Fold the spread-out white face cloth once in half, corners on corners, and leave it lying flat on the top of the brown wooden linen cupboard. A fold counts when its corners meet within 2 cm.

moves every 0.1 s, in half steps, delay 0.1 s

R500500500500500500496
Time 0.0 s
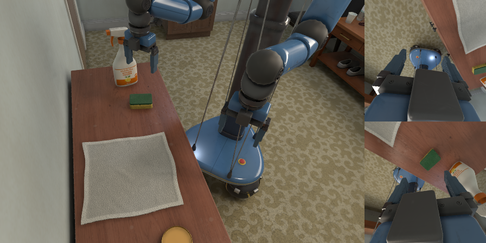C547 R472632440500600500411500546094e525596496 L549631362500600500411500546094e601583422

R498498485499500502500 L502490491500498500500
R490496460497500503487 L508478475499496502500
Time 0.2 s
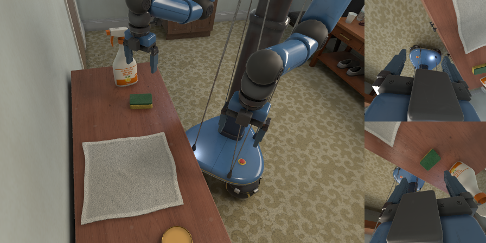C547 R472632440500600500411500546094e525596496 L549631362500600500411500546094e601583422

R485494426498502506500 L515460455497492503500
R484492396496504507486 L523446440497488503500
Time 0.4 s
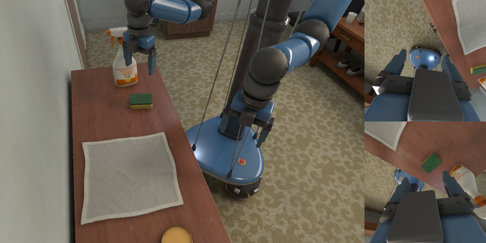C547 R470631434498600499411499546081e523595493 L550628358499600499410500544094e601582420

R489486382493502508500 L528438434496486502500
R495480378493502508491 L532436433496486502500
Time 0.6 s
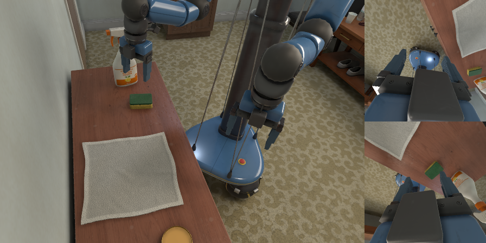C547 R469630422496600497412497547073e520593486 L553621351498600498408499539094e601580416

R503476378493502508500 L538434435496486502500
R512472380492502506491 L540434439496486502500
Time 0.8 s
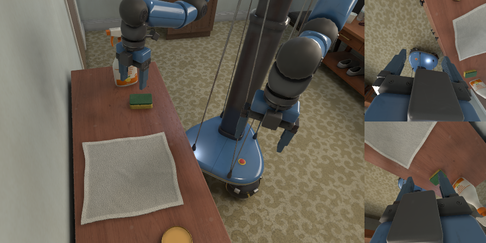C547 R468628408493600496412496548064e516590478 L556614344498600496406499534094e601577412

R521468385490502505500 L536442449496488502500
R528466386490502505493 L530456463497492503500
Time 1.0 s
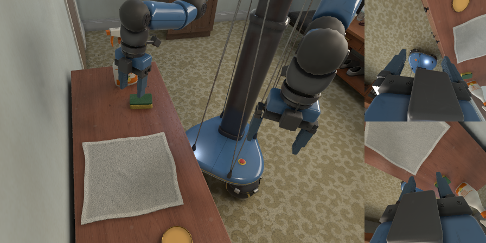C547 R470625395491599493413495549055e514585469 L561607337497600495404499530094e601573407

R535464387490502505500 L518472479499496502500
R539460391490502505500
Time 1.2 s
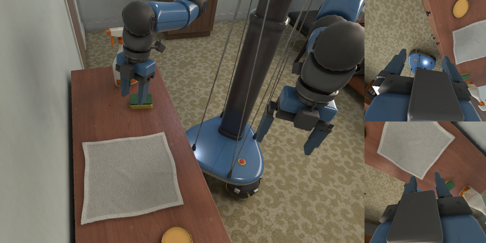C547 R473621383489599490413495550048e514580461 L564603334496600494404498527094e602571404

R547456395490502505500
R552454397489500504500
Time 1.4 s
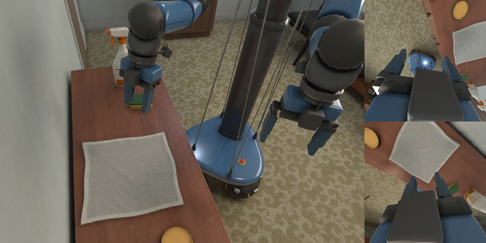C547 R477618374487598488414495550048e515575454 L564602333496600494404498527094e602571403

R560452404489500504500
R565450411490500502500
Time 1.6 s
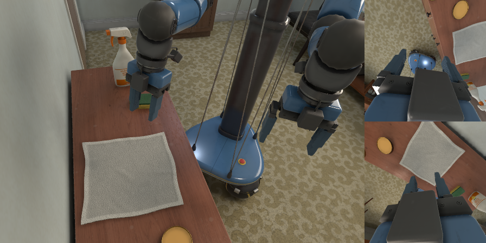C547 R484612360485597483414496551048e516569446 L564602333496600494404498527094e602571403

R569448414489500501500
R575446417489500501500
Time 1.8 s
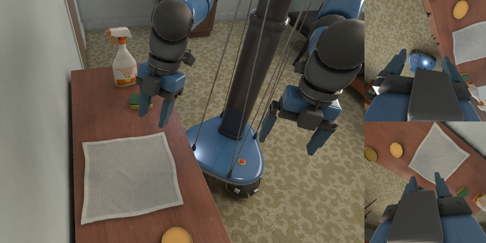C547 R491607350485597480414497551048e519563440 L564602333496600494404498527094e602571403

R568452432492500501500
R552462453492500501500
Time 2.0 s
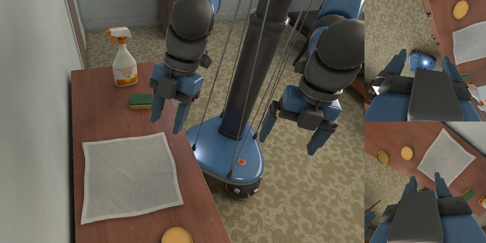C547 R498602343484596477414498551048e523556434 L564602333496600494404498527094e602571403

R531478474
R514492491
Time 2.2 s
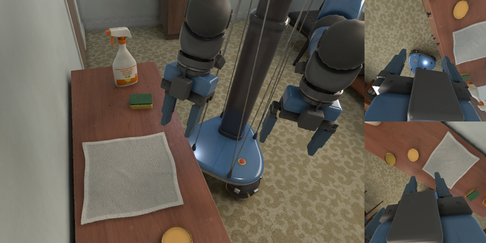C547 R505598336484595474414500551048e525552431 L564602333496600494404498527094e602571403

hold
R499500502
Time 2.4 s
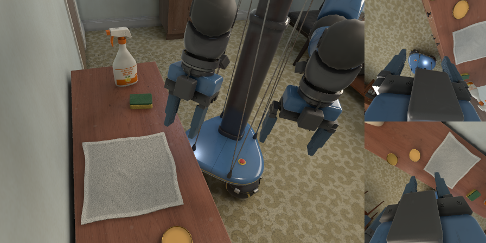C547 R505597336484595474414500551048e526550430 L564602333496600494404498527094e602571403

hold
hold
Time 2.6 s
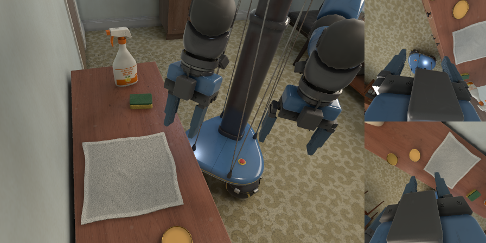C547 R505597336484595473414500551048e526550430 L564602333496600494404498527094e602571403

L501500498
R500504500 L501504498
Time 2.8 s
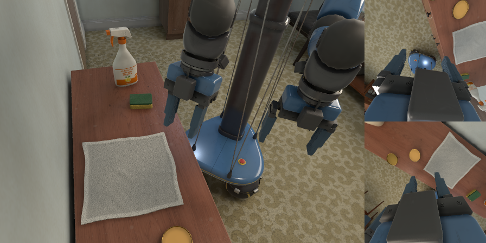C547 R505597336484595473414500551048e526550430 L564602333496600494404498527094e602571403

R499512502e500512500 L502510501e500514500
R499520502e500524500 L500520503e500526500
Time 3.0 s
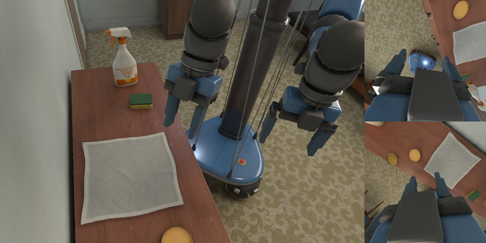C547 R505598336484595473414500551048e526550430 L564603333496600494404498527094e602571403

R499528502e500532500 L499528502e500532500
R500534500e500536500 L498534499e500536500
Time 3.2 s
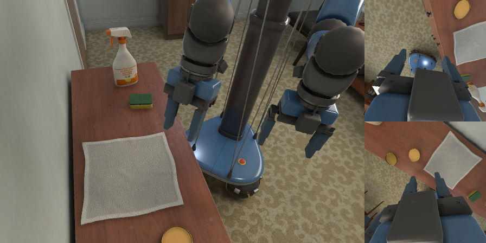C547 R505601336484595473414500551048e526553430 L564606333496600494404498527094e602573403

R500542500e500540500 L500542500e500542500
R500548500e500542500 L500548500e502544501
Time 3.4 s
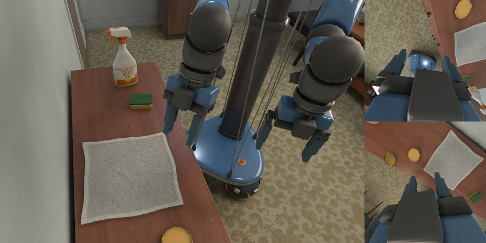C547 R505605336484595473414500551048e526557430 L564610333496600494404498527094e602577403

R502550501e500542500 L500552500e502544504
R502546501e500540500 L500546500e502542501
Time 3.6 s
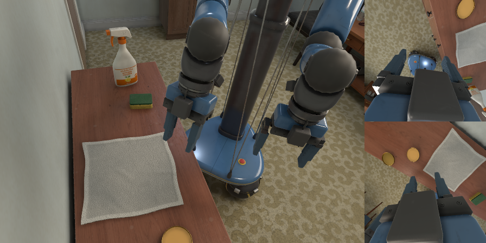C547 R505611336484595473414500551048e526562430 L564616333496600494404498527094e602582403

R500540500e500540500 L502538501e502542501
R500536500e500540500 L502536501e500542500
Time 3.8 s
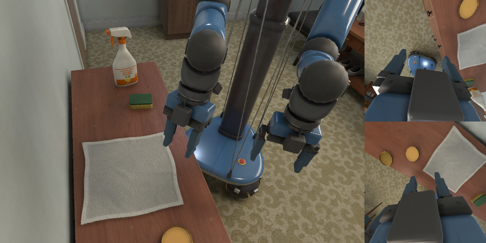C547 R505616336484595474414500551048e526566430 L564621333496600494404498527094e603587403

R500538500e500542500 L500540500e500542500
R502542501e500542500 L500542500e500542500
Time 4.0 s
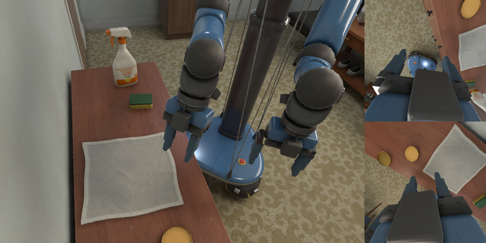C547 R505620336484595473414500551048e526571430 L564625333496600494404498527094e603591403

R502540501e500540500 L500538500e500540500
R500536500e500538500 L500536500e500540500
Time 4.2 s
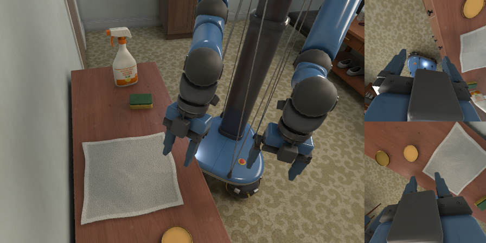C547 R505625336484595473414500551048e526575430 L564630333496600494404498527094e603596403

R500538500e500540500 L500538500e500542500
R499542502e500542500 L499542502e500544500
